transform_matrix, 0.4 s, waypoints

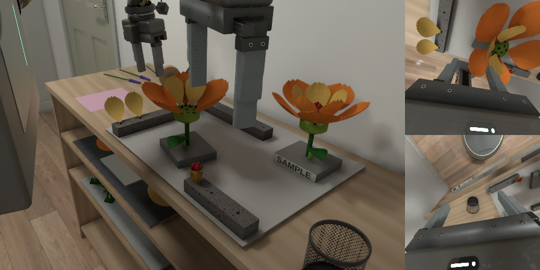R 343 -217 1243, 0 0 -100, 0 100 0, 110. L 386 286 1121, 9 -4 -100, 40 -91 8, 65. Base. Camera 201 -524 1371, 33 82 -47, 93 -37 1
right matrix: -1.000 0.000 0.000 0.343 0.000 1.000 0.003 -0.217 0.000 0.003 -1.000 1.243; gripper: 0.110
left matrix: 0.912 0.401 0.087 0.386 0.406 -0.913 -0.044 0.286 0.062 0.076 -0.995 1.121; gripper: 0.065
base: 0.000 0.000 0.000

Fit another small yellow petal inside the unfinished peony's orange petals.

right matrix: -1.000 0.000 0.001 0.343 0.000 1.000 0.002 -0.217 -0.001 0.002 -1.000 1.243
left matrix: 0.512 0.858 0.032 0.376 0.853 -0.503 -0.139 0.379 -0.103 0.099 -0.990 1.089
